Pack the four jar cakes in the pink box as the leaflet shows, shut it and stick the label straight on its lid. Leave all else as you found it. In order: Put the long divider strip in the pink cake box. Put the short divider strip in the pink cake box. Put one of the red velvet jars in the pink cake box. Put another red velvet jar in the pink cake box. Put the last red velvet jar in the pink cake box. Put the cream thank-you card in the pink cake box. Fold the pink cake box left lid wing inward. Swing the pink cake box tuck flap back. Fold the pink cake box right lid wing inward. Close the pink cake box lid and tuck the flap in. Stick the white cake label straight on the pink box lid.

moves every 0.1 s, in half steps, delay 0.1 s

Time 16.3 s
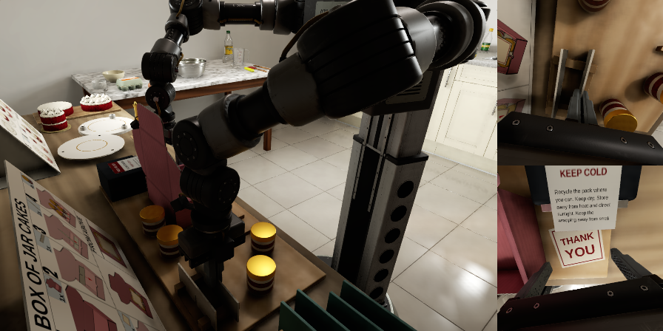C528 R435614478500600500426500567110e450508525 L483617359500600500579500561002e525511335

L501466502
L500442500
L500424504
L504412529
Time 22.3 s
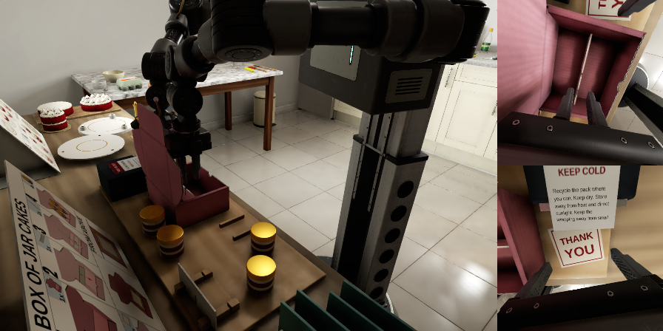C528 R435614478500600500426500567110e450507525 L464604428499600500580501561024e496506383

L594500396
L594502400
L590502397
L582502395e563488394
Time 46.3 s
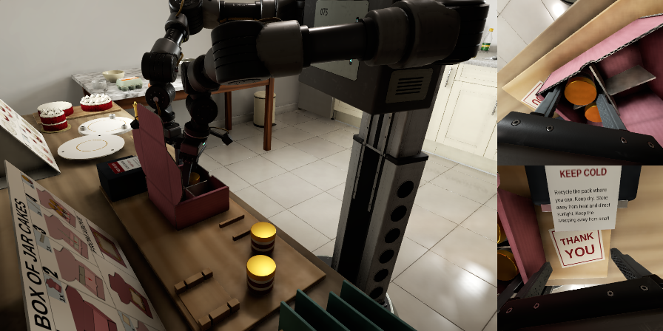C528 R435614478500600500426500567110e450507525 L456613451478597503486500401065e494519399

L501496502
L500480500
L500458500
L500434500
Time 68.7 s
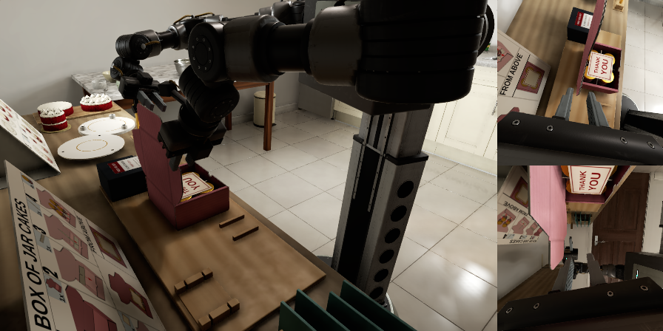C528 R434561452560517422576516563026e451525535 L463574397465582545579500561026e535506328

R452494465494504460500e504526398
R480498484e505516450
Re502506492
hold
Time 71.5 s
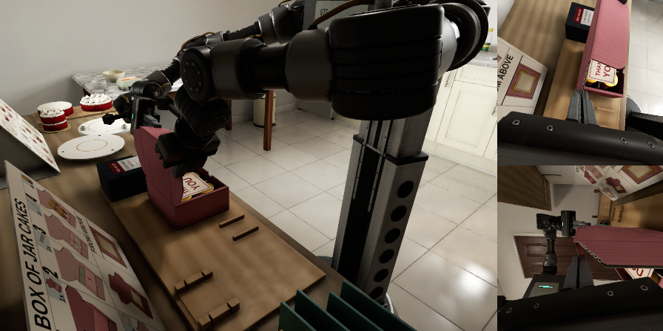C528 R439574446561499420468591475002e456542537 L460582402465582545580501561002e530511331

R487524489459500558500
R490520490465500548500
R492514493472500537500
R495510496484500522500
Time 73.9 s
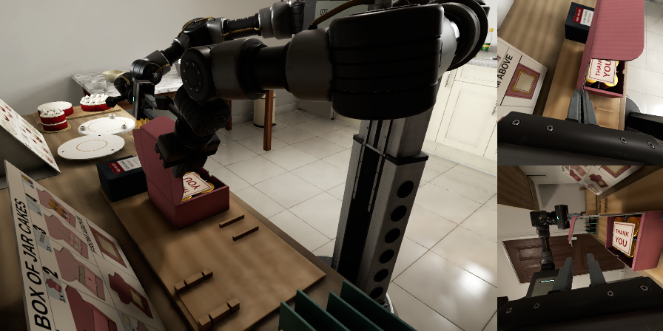C528 R434570466560520422467594499026e454520554 L460582402465582545580500561002e530511331

R481504510492480570500
R479506500494476569500
R477506492496474568500
R479508486496470565500e495432457
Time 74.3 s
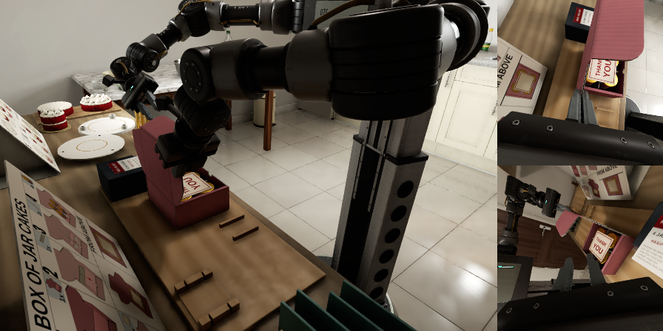C528 R431571467555544429428568487026e452505548 L460582402465582545580500561002e530511331

R481506485496466565500e496438454
R484508486499462562500e499446455
R482506487502460563500e500448450
R482506487502456560500e502452449
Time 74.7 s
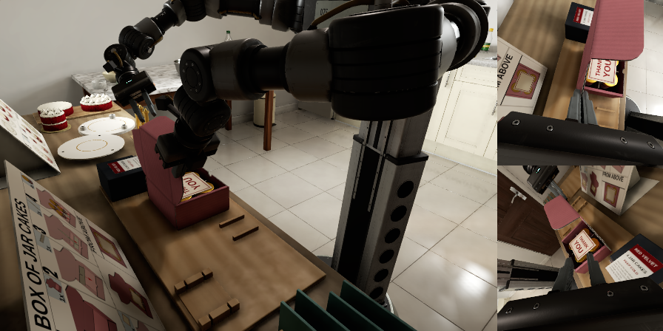C528 R427573464546565439411532466026e451495540 L460582402465582545580500561002e530511331

R480506484503454557500e503458442
R469504467505462543500e501480429
R459502454504474529500e499504421
R470502461503486514500
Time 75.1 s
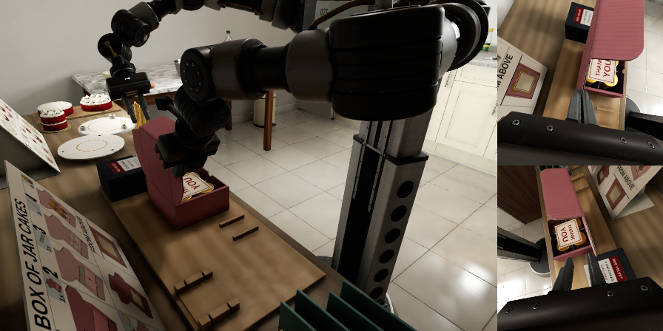C528 R421573460536580452418503443026e451490527 L460582402465582545580500561002e530511331

R488502482501494506500
hold
hold
hold
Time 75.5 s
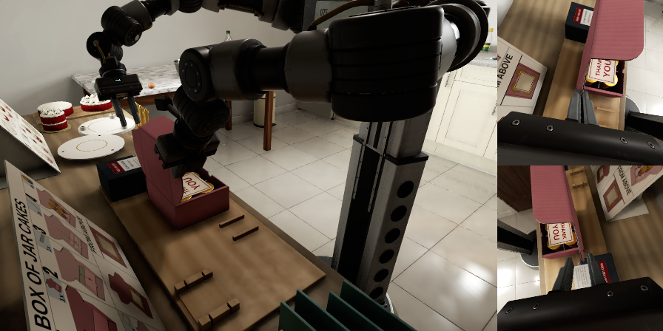C528 R419574456534582454420500439026e451491523 L460582401465582545580500561002e530511331

hold
hold
L501496502
hold
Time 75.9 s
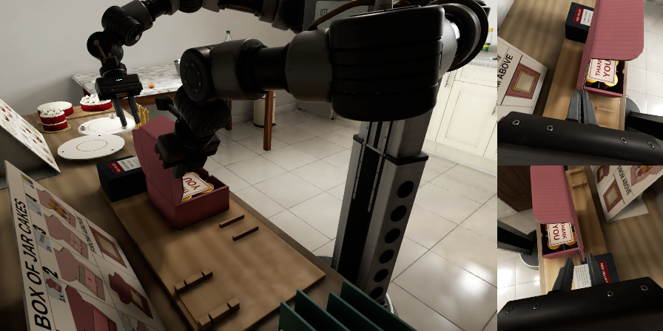C528 R419574456534582454420500440026e451491523 L460582401466582546580500561002e530511331

hold
hold
R507518487
R515536476500498500500
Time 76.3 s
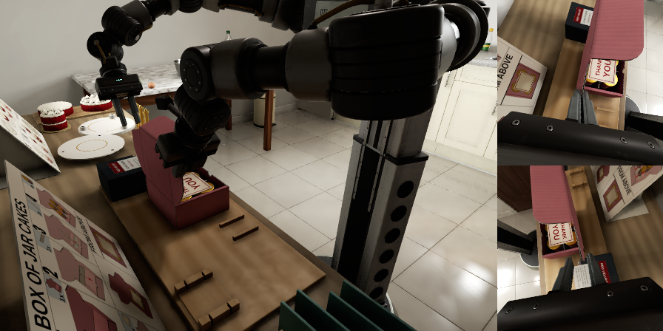C528 R419574456534582454420500440026e451491523 L460582402466582545580500561002e530511331

R520544474e495540482
R515532481500498500474e494534492
R509518491
hold
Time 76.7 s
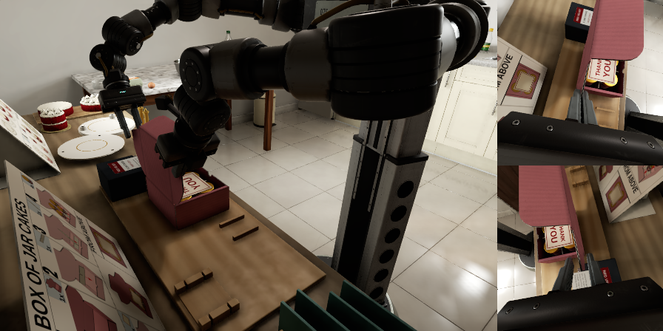C528 R422582451535582455421500439013e451498520 L460582402466582545580500561002e530511331

hold
hold
hold
R503500501500504500500 L503498501500496500500
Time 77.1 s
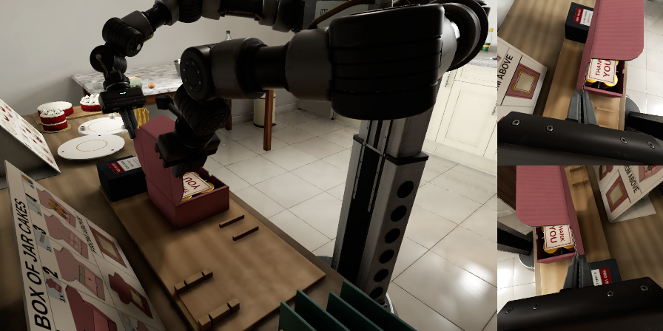C528 R422582451535582455421500439002e451498520 L460581402466582545580500561002e530511331

R509500504500522500500 L508498507500478500500
R516500509500544500500 L516498514500454500500
R527500513500568500500 L522498524500430500500
R534500513500584500500 L521498532500416500500
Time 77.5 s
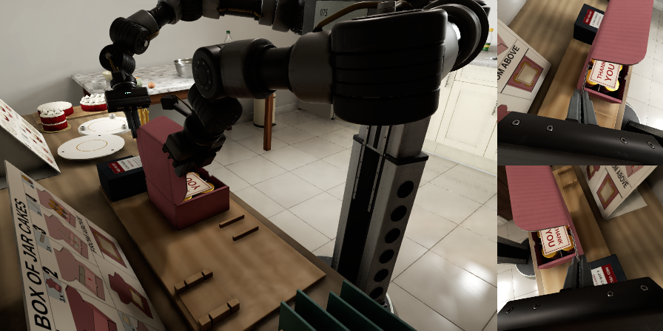C528 R424582452521582447407500462002e450498534 L463582403454582534560500580002e530512331

R534498509499586498500 L513498534500414500500e420472570
R530500505499580498500 L508500532499418498500
R526500498499574498500 L503500530499424498500
R526500493500574500500 L501502531501426497500e394424658
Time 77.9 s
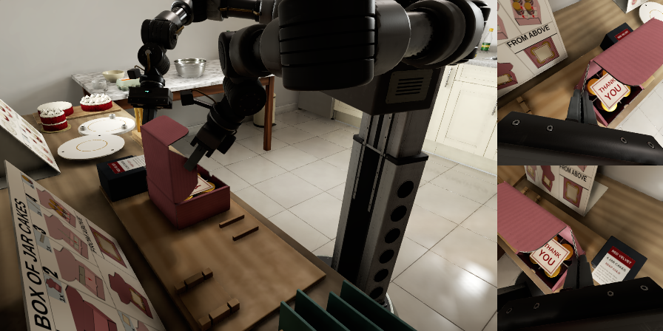C528 R430582454490582444402500517002e452500548 L465581410443582504508500600002e513505349

R528500489500574500500 L498500530500426500500e407402683
R526500486498572501500 L495500530499428498500e432398691
R524500485500568500500 L494498526499432498500e459420674
R517500484500552500500 L492498520500446500500e480442633
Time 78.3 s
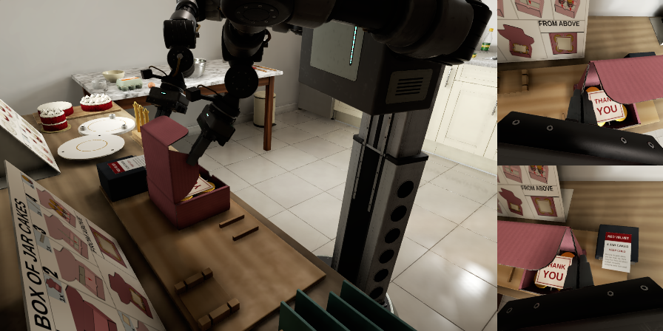C528 R435581452464582455422500563002e451499539 L464581415448582476459500591002e499487384

R510500485500534500516 L494500510500464500516e494462587
R503500489500516500500 L497500504500482500500e499478546
hold
hold
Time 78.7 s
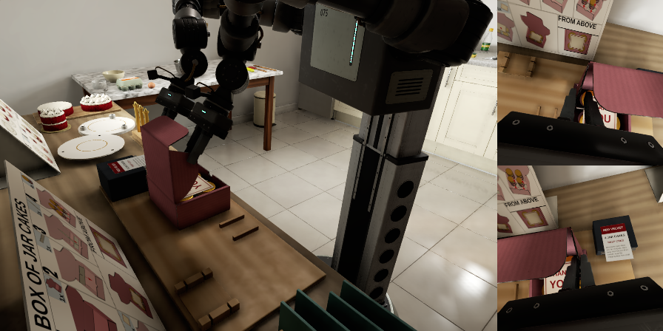C528 R437581450457582462434500575018e450497531 L463581417453582468444500583018e498482396

hold
R502500499 L500498500
R504500498497496499512 L498498501502504504512
R514498492480476497500 L497494511507526521500
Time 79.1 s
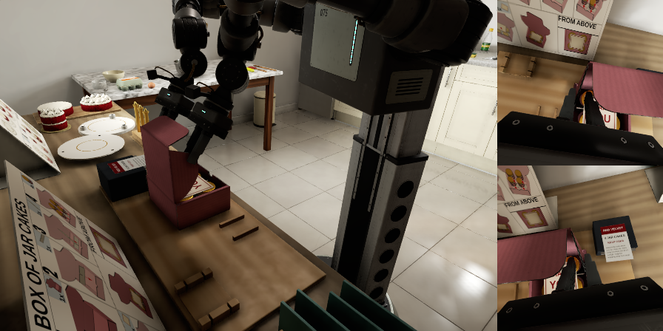C528 R437581450458582461433501574030e450497531 L463581417452582469445500583030e498482396

R521494489463456495519e508560630 L493490522513546536519
R520490494460454494500 L497490524515546537500
R512486498465462494500 L499492519516536530500
R512490496471470493500 L502494512515530524500
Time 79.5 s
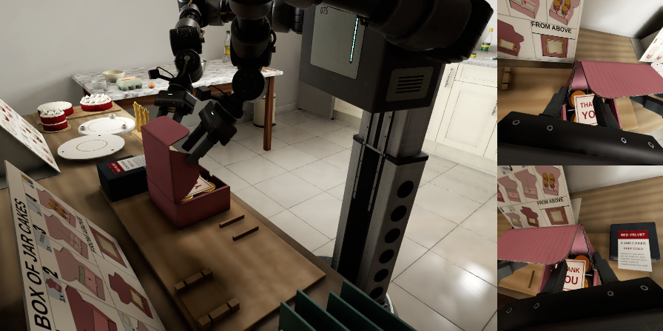C528 R440580449475571434416518551049e453508553 L462580421430570492472482594050e499485385

R512490496472472494500 L502492508514528522500
R513490495474472494521 L504492512514528522520
R513490500476476493500 L505492513516524521500e559590344
R510490502479480491500 L507492512516520517500
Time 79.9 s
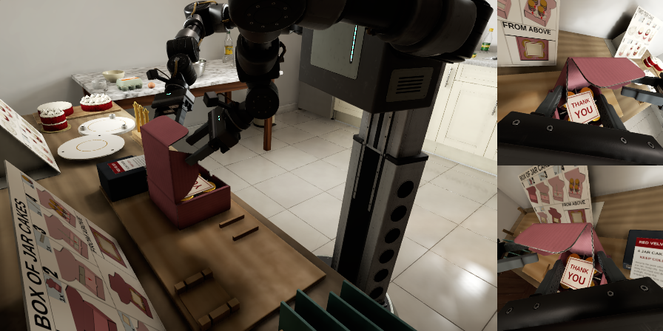C528 R442578448491559420410529532070e456515562 L463578423420559512492471595070e505496362

R509492500483482489500 L505490509515518515500
R507490501484484488500 L504486507515518515500
R508492502484484488500 L504486507516518514500
R510490502483484489500 L502484508516518514500
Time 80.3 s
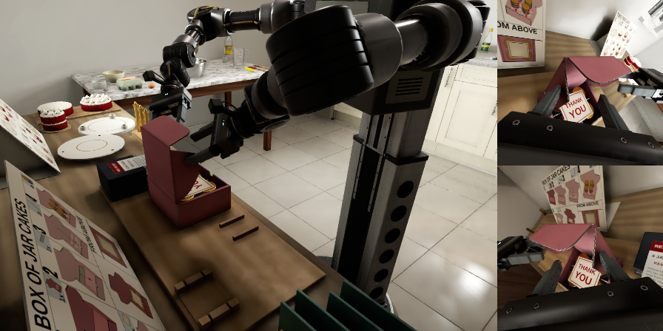C528 R444577449504550414410539518071e458518566 L464577423418551525505462592070e522519340

R508490502481482485500 L501484511520520516500
R500484504475476466500 L502482504541526517500
R492480506472470443500 L502478492565530515500e598558446
R483478502483478425500 L500474479580522501500e580528455
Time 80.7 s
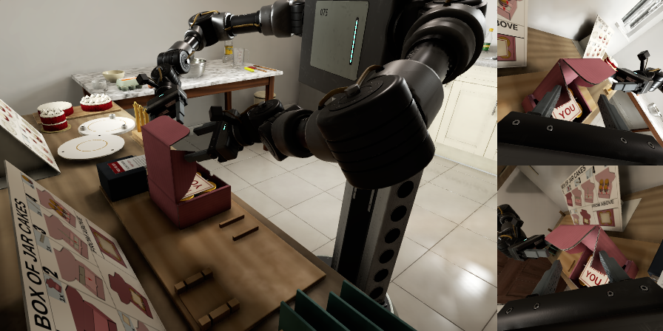C528 R444573450527532409419559497070e458524564 L464574424419534548522441578070e538532330

R480480497503490417500 L494476476580512480500e550504471
R476482490524502417500 L487480480576500460500e523486483
R476486488537508421500 L482486483568494445500
R477492483547510427500 L480492484560490438500
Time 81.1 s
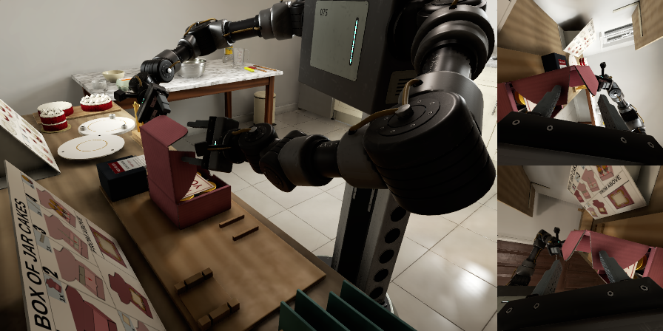C528 R439570449543522412462592505070e456529556 L462570419426522563505407538070e544531325

R478498480551512430500 L477498483556490434500
R477504478558512430500 L476504481553488429500e487462498
R477510478563512430500 L474508482553488424500e480464504
R478516480564512432500 L477514483550488424500e480472506
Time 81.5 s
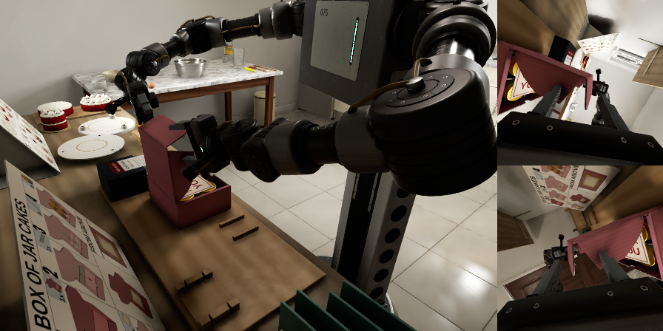C528 R434571445549532419509591541070e452525544 L457570415433531567458409501070e542524325

R479520482564512432500 L480520484551490421500e481484508
R483524484562510433500 L483524484550490424500e482494509
R486526487558508439500 L486524487546490433500
L493518495
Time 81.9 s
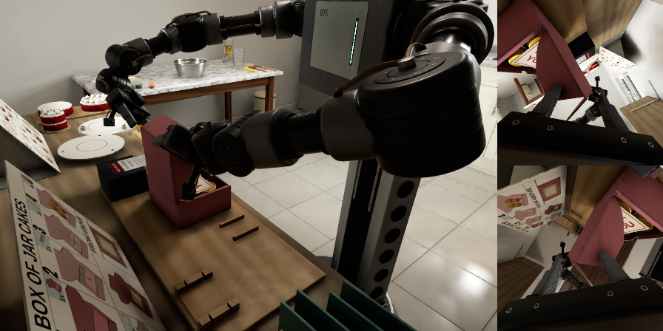C528 R430575443560538430547554569070e451521520 L454575412447538575421446472070e539523326

R504508500509502495500 L505508504503498494500
R520504512487502518500 L516502517484500517500
R530506522478500530500 L524502528475500529500
R534506525472500537500 L529508532471498536500
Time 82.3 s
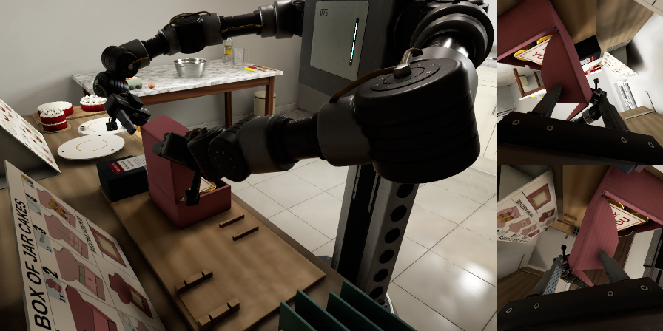C528 R433577444557539428544559568070e450522528 L456576414445540573423441474070e540524326

R536510521471500538500 L529512530471498538500
R538516520469502539500 L532518530470500541500
R542520523467500540500 L534520534468500542500
R544526527467500540500 L536524538470500541500e504550512
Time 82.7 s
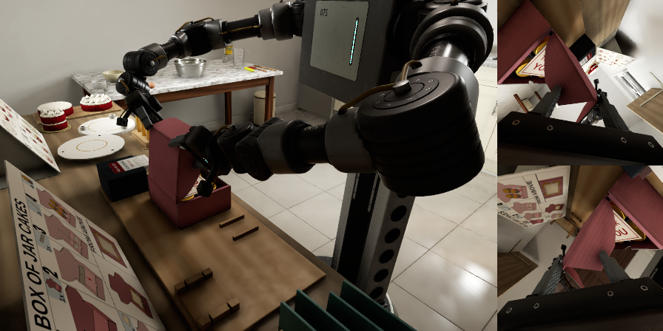C528 R440579448547538420525581553070e454530549 L462579420434537565443418489070e542530326

R542530528471500538500 L537528535471500538500
R537536528471502536500 L534534530471500536500
R536540526471500536500e531532558 L532538526471500536500
R533544523471500536500 L531544524471500536500
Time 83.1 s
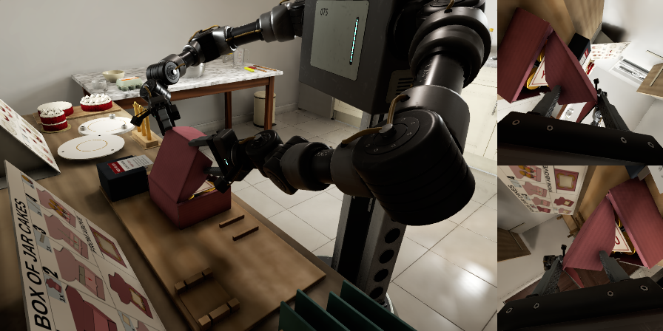C528 R448585454537531413502594534071e461537564 L470585426425531558466406507070e544542330

R527546522473500535500 L527546522471498536500
R522546520476500531500 L523544517475498534500
R517540516480500526500 L517538511480498526500
R509526509488500516500 L509524504488500516500
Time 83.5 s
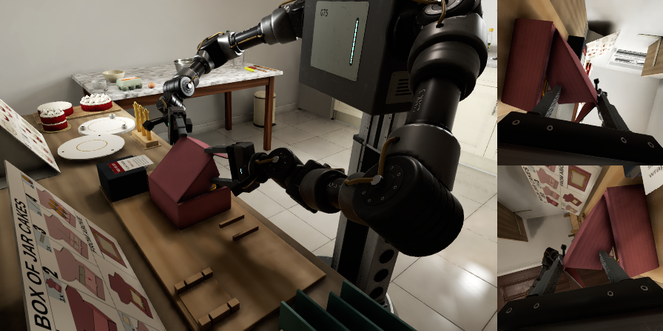C528 R453593458532524408480596518071e466543569 L475593430419523553488404523070e549558335

R501510502497502504500 L502508499496500505500
R492486493509500486500 L490486494510500488500e485472490
R482470487518500474500 L484470486519498476500e476444476
R471462488522500470500 L482460475525498471500
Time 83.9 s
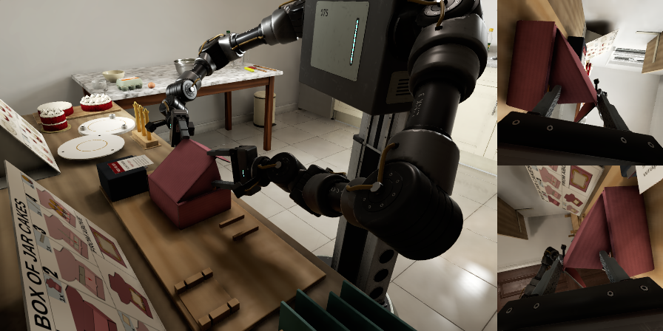C528 R452591457533525409486597521070e465542569 L474591429420525554483403520070e547554334

R464464496525500471500 L487464466524500469500
R460468506522500473500 L494468460522500473500
R457474514519500476500 L503472455517500477500
R455482526515500481500 L514480450515502481500
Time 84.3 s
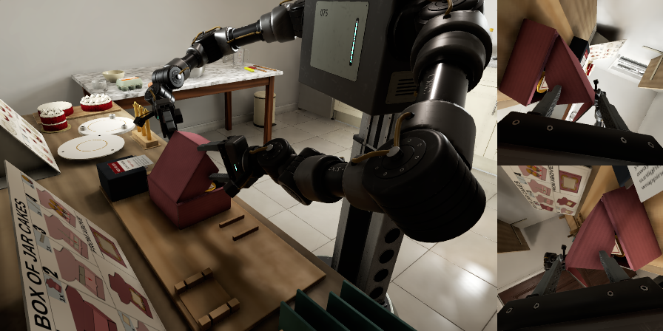C528 R444585458538532413504593536070e461535564 L473585422425532558465406505070e548541326

R453490534508504489460 L523480449507502487522
R453526539494526501460 L530464471480510497500
R453562539481550510460 L529440498451520506500e481402485
R450584547471570518460 L510436524427534512500e431370507
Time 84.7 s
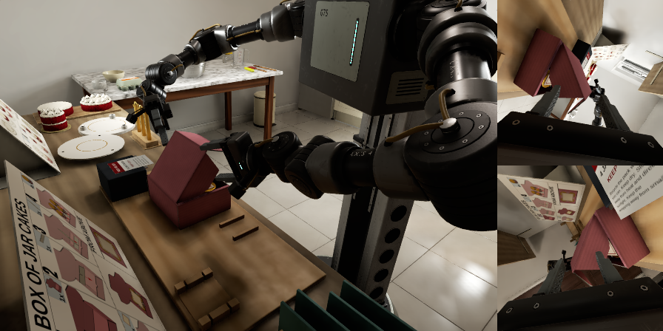C528 R435589464525529408511594533043e464539570 L478578415429540558462409517087e552528321

R446582552468578521471 L492450536414544514500e393348537
R445582554468578521500 L475468538410552514500
R449576550472572520500 L467478536411558511500
R468552533482548514500 L463486538415564507500
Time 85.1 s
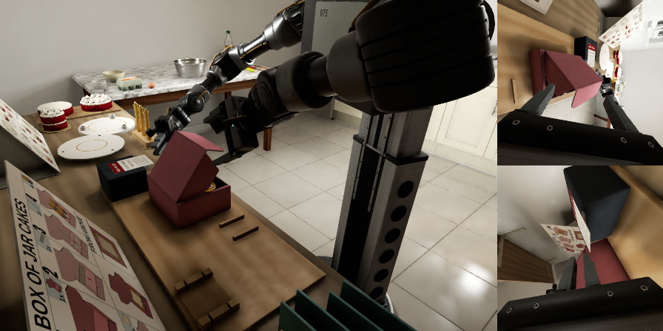C528 R424605474475510404508599508014e482560578 L474570422442565549486433573092e531500331

R486522516492524506500 L464496544418570503500e393364639
L466506547425574499500
L466510547429578495500
L467514545436582491500
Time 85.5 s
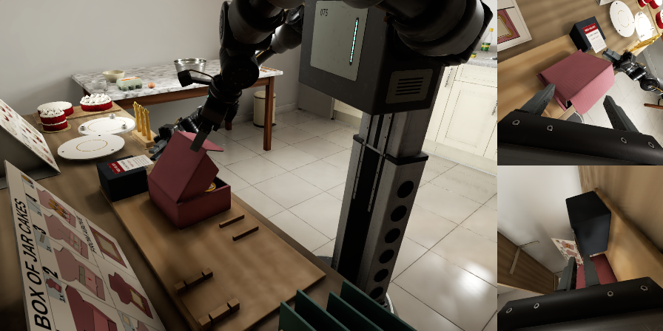C528 R423608476465506407506600504014e485565578 L468571431463587532530478593092e512478358

R502500499 L467516545442584488500
L464520551451580485500e451474655
L460518557460568485500
R500500500 L471510543476542490500
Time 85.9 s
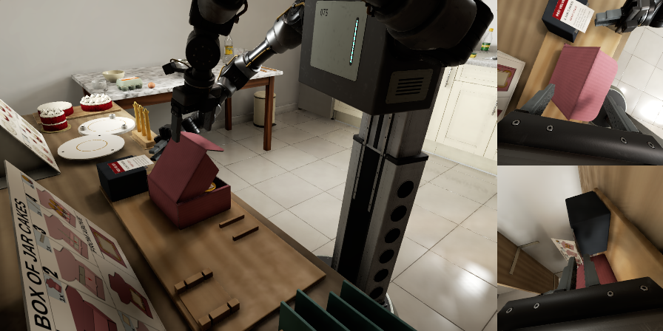C528 R423608476465506407505600504014e486565578 L460574441484598514574502567092e502473388

L488504520491518496500
hold
L503500494
hold
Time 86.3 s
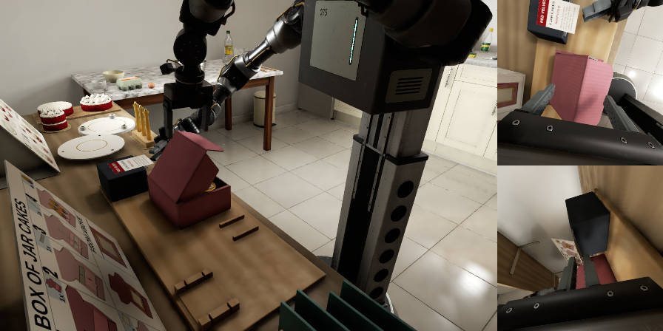C528 R423608476465506407505600504014e486565578 L459575443487599511579503561092e501473394

hold
hold
R499500503 L499502503
hold
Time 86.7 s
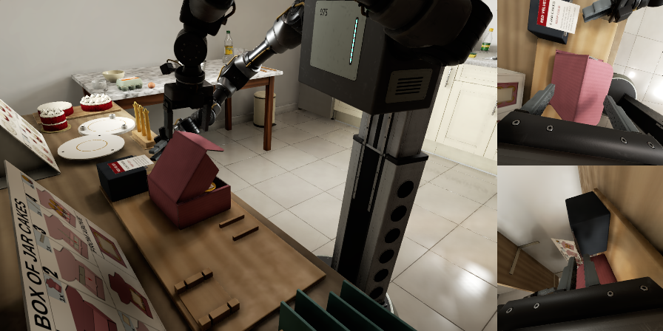C528 R423608477465506407506600504014e486565578 L459575444487599511579503561092e501473394

hold
hold
hold
L509524509500498500500
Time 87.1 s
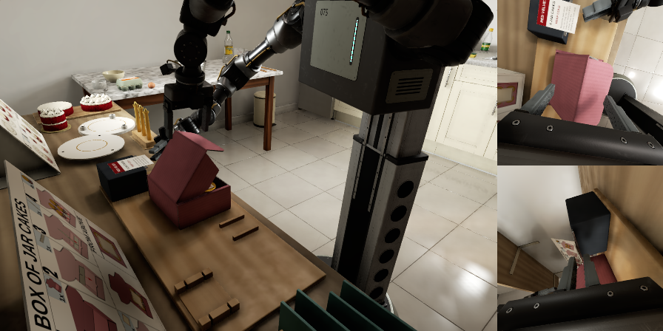C528 R423608477465506407506600504014e486565578 L459575444487599511579503561092e501473394

L516550514
L520564516
L513560511
L511554508
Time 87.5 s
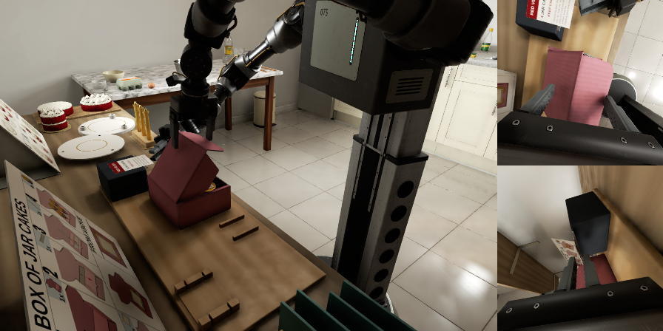C528 R423608477465506407506600504014e486565578 L462586446487599511579503562092e498480396

L506548503
L500538500e490542494
L495534496502500499490e492540489
L494534494500500500500e493538490
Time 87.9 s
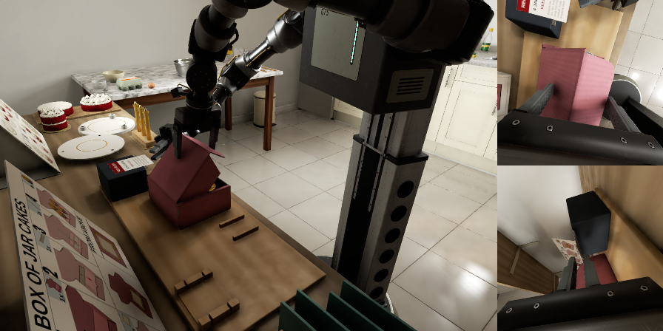C528 R423607477465506407505600504014e486565578 L462591447484598509579507561095e497486396

L494534494498498501490
L502536499496500502490e493534499
L496526497497498506485e494534497
L500518500494500510500e495530498
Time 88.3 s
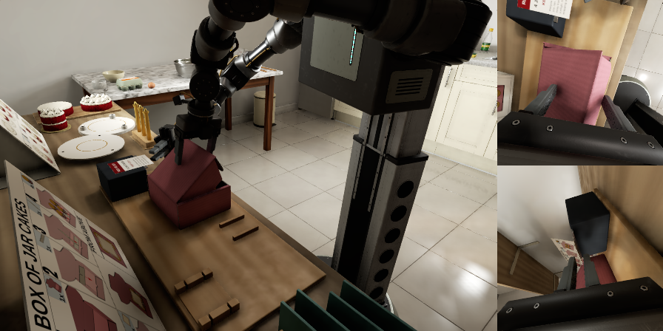C528 R423608477465506407506600504014e486565578 L460597445478598504578514561071e496491397

L504516503494500510500e496524505
L504516503496500505497e496528500
L504514503498500501490e497524495
L504514503
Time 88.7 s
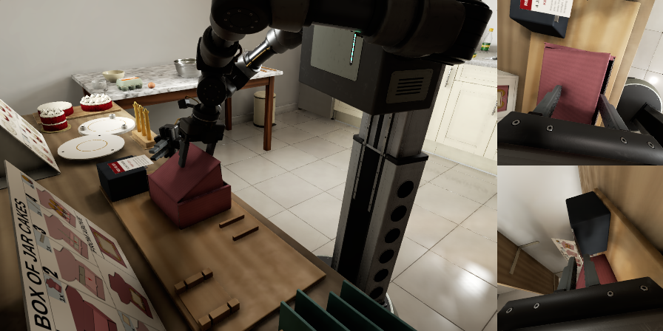C528 R423608477465506407505600504014e486565578 L461600446474596501577520561061e495496398

L506512503503500496510
L506512503
L506510503503500496524
L507508505502500499500
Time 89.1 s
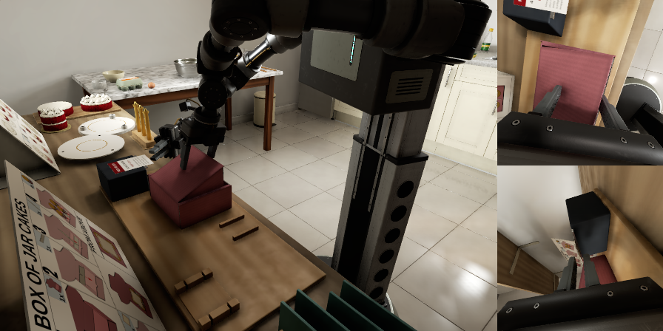C528 R423608477465506407505600504014e486565578 L462602447475597502577519561083e494498398

L508506507
L508504507500500500500
L507502505
hold
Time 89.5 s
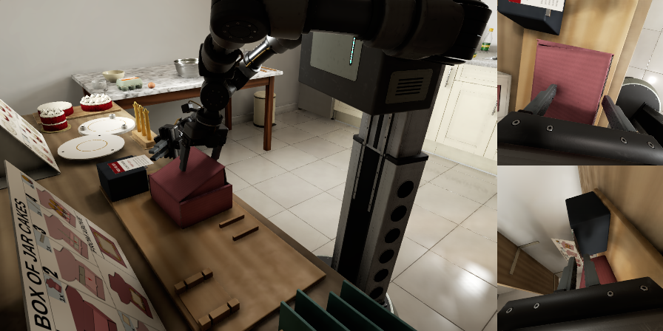C528 R423608476465506407505600504014e486565578 L463602447474597502577519561086e494499399

hold
R500500500
L502502504503500496500
L505508504507498492500
L506512506511498487500
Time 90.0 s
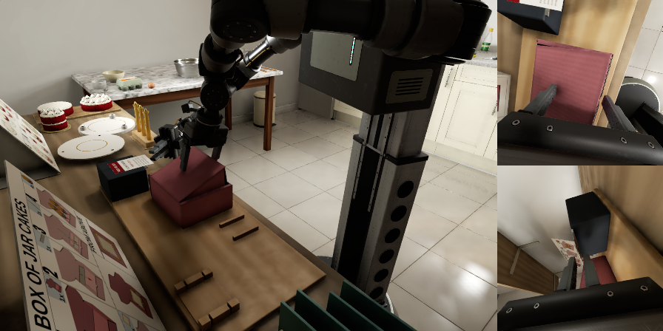C528 R423608477465506407505600504014e486565578 L464603448476597503577517561086e494499398

L505514504512500484500
L505514504513500486500
L504514503511500487500
L503516501510500488500
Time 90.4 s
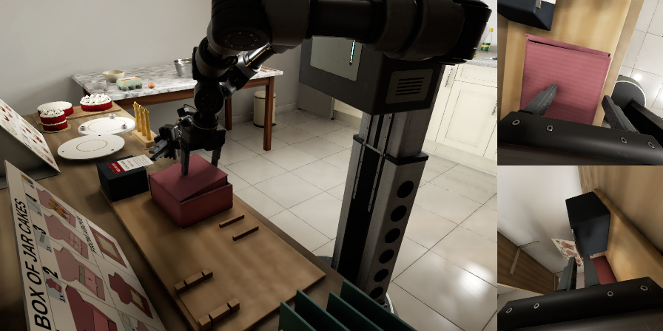C528 R423608477465506407505600504014e486565578 L464605449485598510578505562085e494503394

L501514502507500492500
L501512502504500495500
L500508500
L500506500
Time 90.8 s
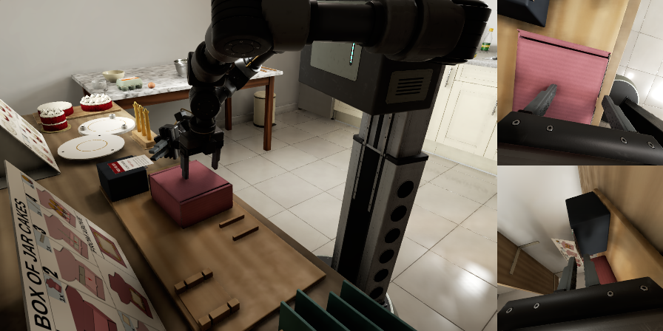C528 R423608477465506407505600504014e486565578 L465607449489598513578501562085e495505393

L500506500
L500508500
hold
hold
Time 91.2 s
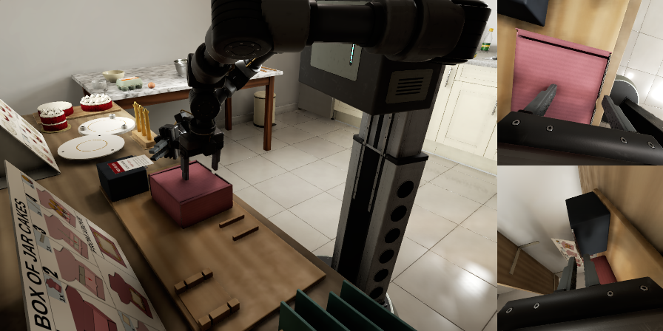C528 R423608477465506407505600504014e486565578 L464608449489598513578501563085e494505393

R493500483 L500496500
R488500468 L500486500501498497500
R487500464 L495460496501488497500
R490500473500500500486 L494442492500476496460
